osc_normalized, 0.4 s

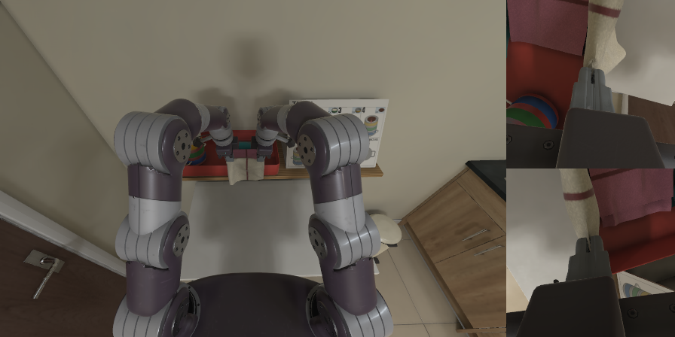R 550 -30 484, 23 9 -97, 97 -1 23, 3. L 549 91 485, 23 -7 -97, -97 -1 -23, 2. Base. Head 0 48. Camera 23 0 1010, 67 0 -74, 0 -100 0

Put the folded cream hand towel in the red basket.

[0.223, 0.001, -0.109, -0.001, -0.034, -0.002, 0.96, 0.225, 0.003, -0.109, 0.001, -0.035, -0.003, 1.00, 0.000, 0.000, 0.000, 0.000, 0.000]
